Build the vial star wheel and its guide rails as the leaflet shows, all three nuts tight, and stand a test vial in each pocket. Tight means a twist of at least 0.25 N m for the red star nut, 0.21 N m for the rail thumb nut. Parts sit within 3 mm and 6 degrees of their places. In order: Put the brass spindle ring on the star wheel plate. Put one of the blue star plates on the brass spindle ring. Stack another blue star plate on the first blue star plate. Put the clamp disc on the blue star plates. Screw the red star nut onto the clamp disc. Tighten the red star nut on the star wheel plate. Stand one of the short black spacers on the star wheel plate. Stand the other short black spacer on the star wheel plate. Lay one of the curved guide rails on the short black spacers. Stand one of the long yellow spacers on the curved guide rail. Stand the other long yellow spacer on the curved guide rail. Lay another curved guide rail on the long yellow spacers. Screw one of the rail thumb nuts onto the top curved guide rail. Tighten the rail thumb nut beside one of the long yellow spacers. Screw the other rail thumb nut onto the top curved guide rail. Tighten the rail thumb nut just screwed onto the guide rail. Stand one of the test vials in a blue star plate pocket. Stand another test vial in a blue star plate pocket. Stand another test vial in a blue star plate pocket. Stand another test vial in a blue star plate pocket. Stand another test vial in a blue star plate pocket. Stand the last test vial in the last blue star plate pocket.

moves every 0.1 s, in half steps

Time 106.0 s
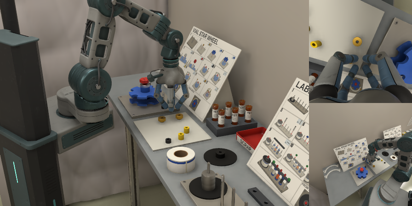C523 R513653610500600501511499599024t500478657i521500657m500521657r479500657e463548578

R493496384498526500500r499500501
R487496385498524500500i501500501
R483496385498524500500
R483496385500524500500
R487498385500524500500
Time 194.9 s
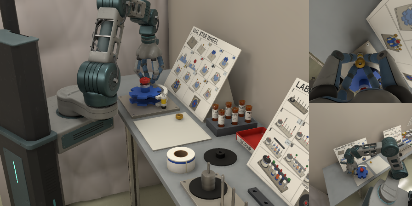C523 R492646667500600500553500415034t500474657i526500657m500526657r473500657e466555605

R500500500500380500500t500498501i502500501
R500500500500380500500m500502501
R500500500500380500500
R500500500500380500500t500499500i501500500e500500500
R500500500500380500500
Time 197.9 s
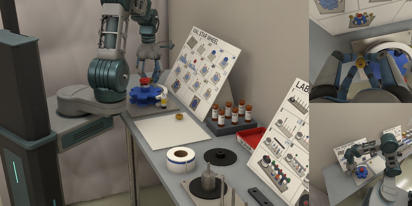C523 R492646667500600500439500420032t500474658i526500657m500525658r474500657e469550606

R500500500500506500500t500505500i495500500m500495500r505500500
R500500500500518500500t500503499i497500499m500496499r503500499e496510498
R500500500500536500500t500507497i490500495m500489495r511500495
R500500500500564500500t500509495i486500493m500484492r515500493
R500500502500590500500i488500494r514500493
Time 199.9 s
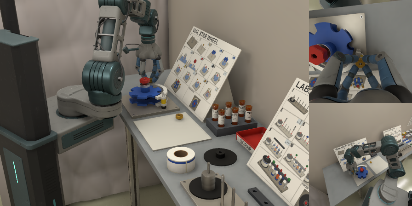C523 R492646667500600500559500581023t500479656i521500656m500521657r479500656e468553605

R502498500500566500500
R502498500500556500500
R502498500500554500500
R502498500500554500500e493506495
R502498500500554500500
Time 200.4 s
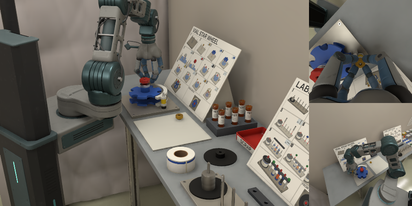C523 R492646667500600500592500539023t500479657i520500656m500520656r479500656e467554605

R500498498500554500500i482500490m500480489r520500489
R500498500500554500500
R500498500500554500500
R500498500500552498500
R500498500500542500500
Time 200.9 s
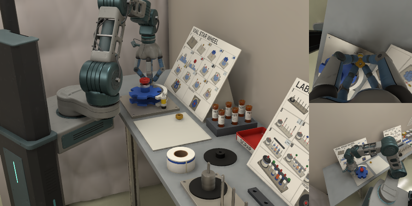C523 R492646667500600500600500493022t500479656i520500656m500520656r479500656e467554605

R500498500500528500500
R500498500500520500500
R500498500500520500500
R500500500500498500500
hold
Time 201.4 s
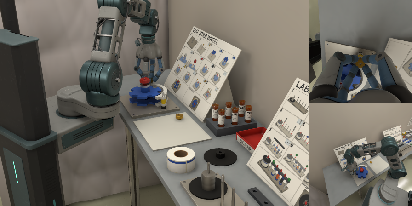C523 R492646667500600500597500476022t500479656i520500656m500520656r479500656e467554605

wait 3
Rt500510495i485499493m500484492r515499492
Rt500504498i494500497m500494497r506500497
Rt500499500i501500500m500501500r499500500
Rt500497500i503500500m500503500r497500500
Rt500495500i505500500m500505500r495500500
Rt500492500i509500500m500509500r492500500
Rt500493501i508500501
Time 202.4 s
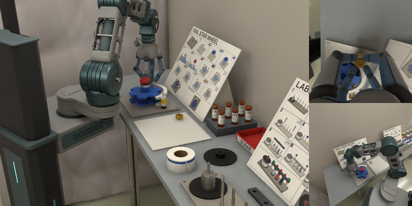C523 R492646667500600500598500481034t500473657i526500656m500526657r474500657e467554605

Rr495500501
hold
R500496500
R500492500
R500484500
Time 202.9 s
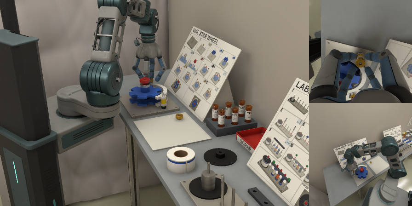C523 R492645667500600500598500481043t500469657i531500657m500531657r469500657e467554605

R504474498500498500500
R518464480500484500500
R538460460500464500500m500500501
R556464436500440500500
R564474418500420500500
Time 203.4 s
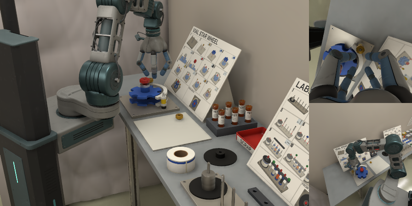C523 R497638661500600500600500498044t500469657i531500657m500531657r469500657e467551598

R562486408500410500500
R555496402498408500500
R547506401498408500500
R541514400498408500500
R536524396500408500500
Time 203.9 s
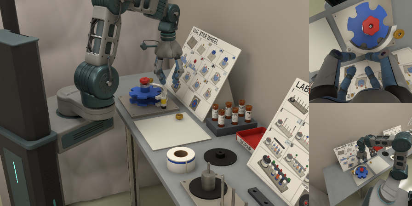C523 R513636634500600500564500576044t500469657i531500657m500531658r469500657e465548585

R532536392500410500500e486504461
R528550391500414498500
R522558395500420498500
R517556420498446498500
R511546449498474498500
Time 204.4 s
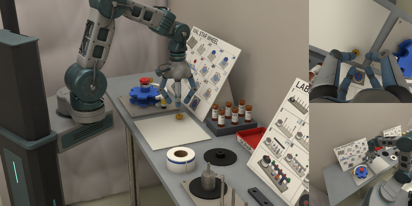C523 R519649608499600501500499600044t500469657i531500657m500531658r469500657e464549577

R506530475
R501518490
R500508498
R500504502500500500500
hold
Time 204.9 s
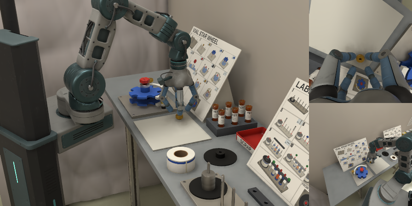C523 R520654604500600500496500600044t500469657i531500657m500531658r469500657e466550577

hold
hold
hold
R500504498
R500508498
R500510498
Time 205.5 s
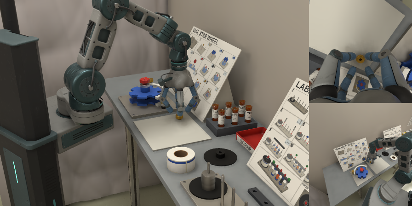C523 R520655604500600500496500600044t500469657i531500657m500531658r469500657e466550577

R500510498
R500512500
R500512500
R500512500
R500512500
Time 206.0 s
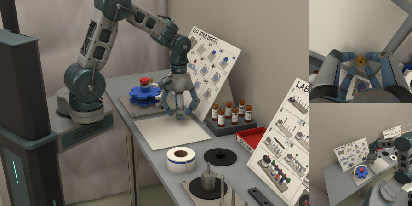C523 R520658604500600500496500600044t500469657i531500657m500531658r469500657e467551578

R500512500
R500512500
R498510500
hold
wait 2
Rt500508500i492500500m500491500r508500500
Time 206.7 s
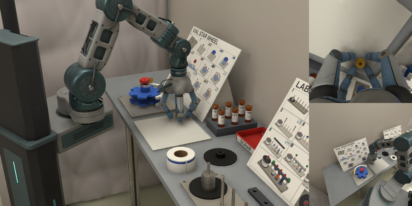C523 R520660604500600500496500600044t500469657i531500657m500531658r469500657e469552578

Rt500512500i489500500m500488500r512500500
Rt500509500i491500500m500492500r509500500
Rt500504498i494500498m500493497r507500498
Rt500507496i489500495m500487494r512500494
Rt500510495i485500493m500483492r516500492
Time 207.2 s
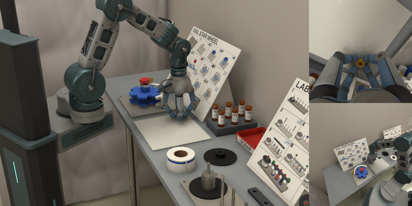C523 R520660604500600500496500600024t500478657i521500657m500522657r478500657e469552578

R500496500t500508497i489500495m500487494r512500494
R500480502t500507497r511500495
R497464506500490500500
R486452521500460500500
R477450534500430500500
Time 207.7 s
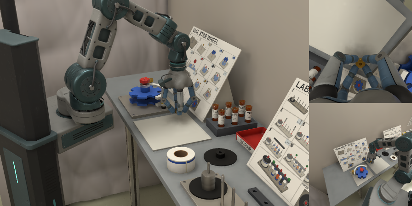C523 R519654606500600500485500599023t500479657i521500656m500521657r479500657e465550577

R474454541500412500500t500508497i489500495m500487494r513500494
R474458539500406500500t500509496i487500494m500485493r515500493
R474462539498404500500t500510496i485500493m500483492r516500492
R475466536498404500500t500510495m500483491e484496502
R477470536500404502500e486500501
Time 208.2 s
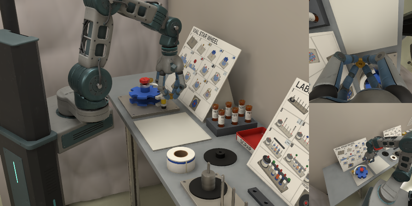C523 R512643616501600500417501555023t500479657i521500656m500521657r479500657e460547577

R477474534500404502500
R477482536500404500500
R480492538500412500500
R483500532500436500500
R486506523500462500500
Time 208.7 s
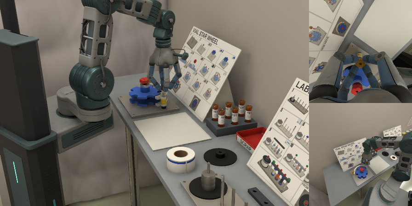C523 R507639625500600500401500485023t500479656i521500656m500521657r479500657e459546579

R493512513
R498512504t500509496m500484492
Rt500506498i490500496m500488495r511500495
R500502500
hold
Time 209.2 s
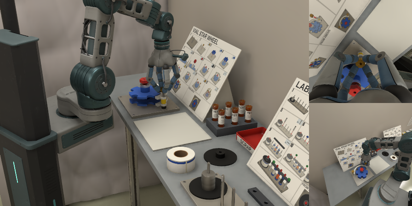C523 R506641627500600500403500474023t500479657i521500657m500521657r479500657e460546580

Rt500507497
hold
R500500500500498500500
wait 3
R500500500
R500502500
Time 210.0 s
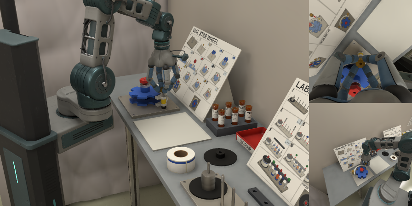C523 R506642627500600500404500473023t500479657i521500657m500521657r479500657e460546580

R500506500
R500510500
R500512498
R500512498
R500510500i489499495r511499495
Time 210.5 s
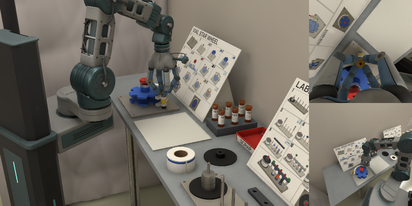C523 R506644627500600500404500473023t500479657i521500657m500521657r479500657e460547581

R500508500
R500504500i489499494m500487494r512499494
R500504500t500508496i487499493m500485493r514499493
Rt500510495i485499492m500483491r516499492
R500500500i484499492r517499492
Ri485499493r516499492
Ri485499493r516499492
Ri485499493r516499492
Ri485499493r516499492
Ri485499493r516499492
Rt500508496i486499493m500485493r515499493
R500500500500512500500t500506498i490499495m500488495r511499495
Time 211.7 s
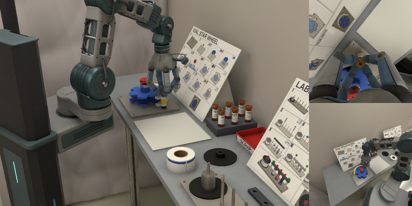C523 R506645627500600500404500473023t500479656i521500656m500521657r479500657e461547581

R500500500500528500500i490499496r511499495
R500500500500560500500i490499496r511499495
R500500500500596500500t500507497i489499495r512499495
R500500500500618500500t500508496i487499494m500486493r513499494
R500500500500624500500t500509496i486499493m500484492r515499493
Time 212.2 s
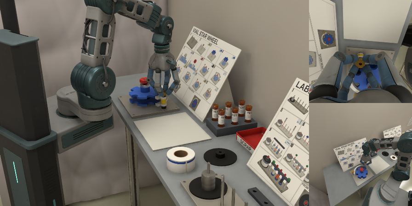C523 R506645627500600500411500546023t500479657i521500656m500521657r479500657e461547581

R500500500500624500500i485499492m500483491r516499492
R500500500500624500500t500510495i484499492r517499491e496506500
R500500500500624500500i485498492r517498491
R500500500500624500500i485498493r516498492
R502500500500624500500i485498493r517498492
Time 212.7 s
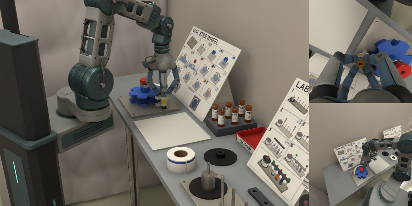C523 R506645627500600500491500600023t500479656i520500656m500521657r479500657e460547581

R502500500500624500500i485498493r516498492
R500500500500624500500i484498492r516498492
R500500500500624500500i484498492r516498492e494506501
R500500500500624500500i484498492r516498492
R500500498502624500500t500510496i484498492r516498492
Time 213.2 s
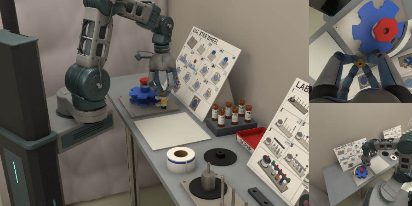C523 R506645627500600499591500541023t500479656i521500656m500521657r479500657e460548582

R502500498502622500500i484498492r517498492
R500500498500624500500i484498492r516498492
R500500500500624500500i484498492r516498492e494506503
R500500500500624500500i484498492r516498492
R500500498500624500500i484498492r516498492
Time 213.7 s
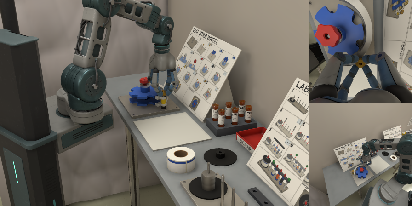C523 R506645627500600500584500446023t500479657i521500656m500521657r479500657e459549582

R500500500500624500500i484498492r516498492
R500500498500624500500i484498492m500483492r516498492
R500500498500624500500i484498492r516498492e492508501
R500500500500624500500i484498492r516498492
R500500500500622498500i484498492r516498492
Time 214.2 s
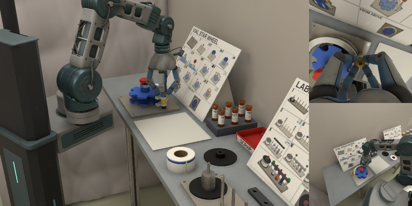C523 R506645627500600500477500403023t500479657i521500656m500521657r479500657e458550582

R500500500500588500500i484498492r516498492
R500500500500542500500i485498492r516498492
Ri485498492r516498492
Rt500507497i488498494m500487494r513498494
Rt500506497i490498495m500489495r511498495
Rt500504498i493499497m500493497r507499497
Rt500501499i498500499m500498499r502500499
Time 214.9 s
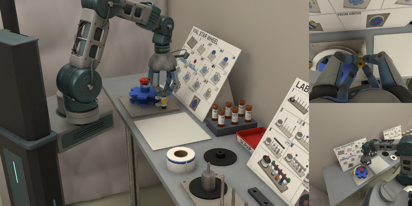C523 R506645627500600500450500413024t500479657i521500656m500521657r479500657e458550582

R500500500500494500500t500499500i501500500m500501500r499500500
R500500500500484500500t500497500i503500500m500503500r497500500
R500502500500464500500t500495500i505500500m500506500r495500500
R500502500500428500500t500494500i507500500m500507500r494500500
R500500500500398500500i505500500m500505500
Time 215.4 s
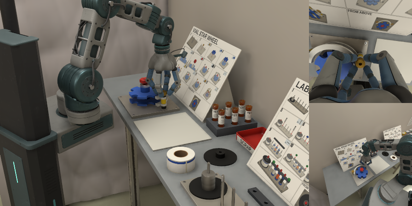C523 R506645627500600500476500403034t500474657i526500657m500527657r474500657e458550582

R500498500500384500500t500498501i503500501e500498498
R500500500500380500500
R500500500500380500500
R500500500500380500500
R500500500500380500500
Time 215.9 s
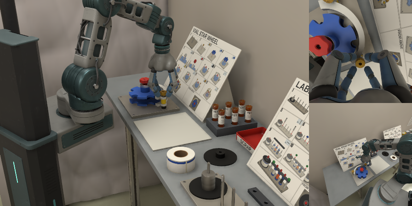C523 R506645627500600500574500432039t500471658i529500657m500529657r471500657e459549581

R500500500500380500500e500502500
R500500500500380500500
R500500500500380500500
R500500500500380500500
R500500502498382500500
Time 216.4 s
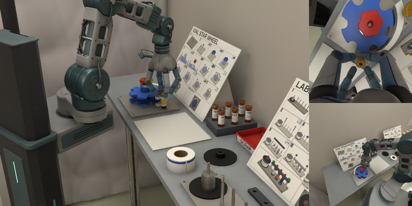C523 R506645627500600501594500533039t500471658i529500658m500529657r471500657e460548581

R500500500498382500500
R500500500500380500500
R500500500500380500500
R500500500500380500500e498502502
R500500500500380500500
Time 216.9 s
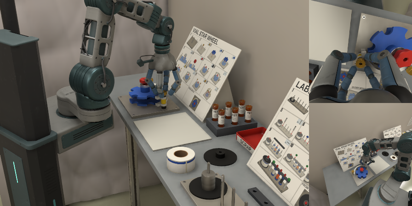C523 R506645627500600500526500597039t500471658i529500658m500529657r471500657e460547581

R498500500500380500500
R500500502500380498500
R500500502500380498500
R500498498500382500500
R500500498500382500500
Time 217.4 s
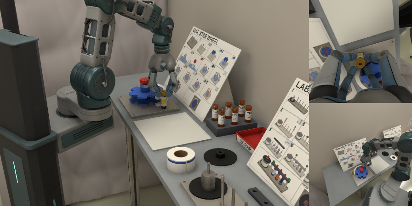C523 R506645627500600500420500560039t500471658i529500658m500529657r471500657e461547581

R500500500500380500500
R500500500500380498500e498504500
R500498502500380498500
R500500500500394500500
R500500500500438500500
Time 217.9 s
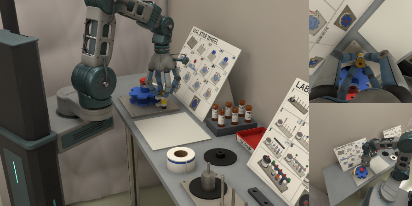C523 R506645627500600500405500468039t500471658i529500658m500529657r471500657e461547581

hold
hold
R500500500500500500500
hold
Rt500503500i498500500m500498500r501500500
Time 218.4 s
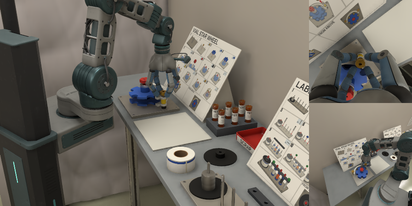C523 R506645627500600500412500452039t500471658i529500658m500529657r471500657e461547581

Rt500505500i495500500m500496500r504500500
R500500500500502500500t500506500i495500500m500496500
Rt500506500i495500500m500496500r504500500
R500500500500504500500i495500500m500496500r504500500
R500500500500514500500t500501499m500496500r504500500
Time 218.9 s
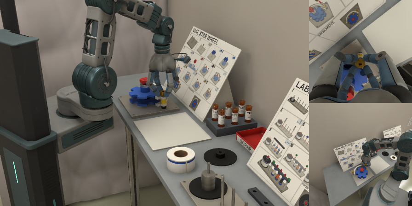C523 R506645627500600500412500453028t500478658i523500658m500524657r475500657e461546581

R500500500500528500500t500500499m500496500r504500500
R500500500500558500500t500505498i496500498m500496498r503500498
R500500500500592500500t500509497i491500495m500492496r507500496
R500500500500614500500t500511496i486500493m500488494r512500494
R500500500500618500500i487500494
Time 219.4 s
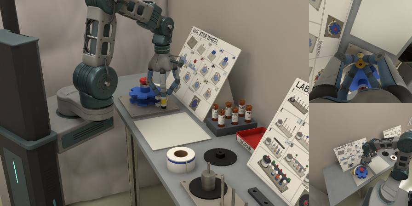C523 R506645627500600500401500513024t500480657i521500657m500522657r478500656e461546581

R500500500500618500500r511500495e496506502
R500498500500620500500i488500494
R500498500500620500500r510500496
R500500502500618502500
R500498502500618500500t500508497i489500495m500489495r509500496
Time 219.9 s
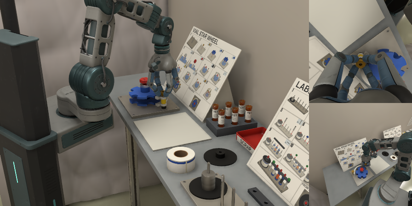C523 R506646627500600500464500593023t500480657i521500657m500522657r478500656e460547581

R500498502500620500500
R500500502500620500500m500490495e496508502
R502500500502618500500i490500495r508500496
R502498500502618500500t500508497m500491496
R502500500500618500500t500507497i491500496
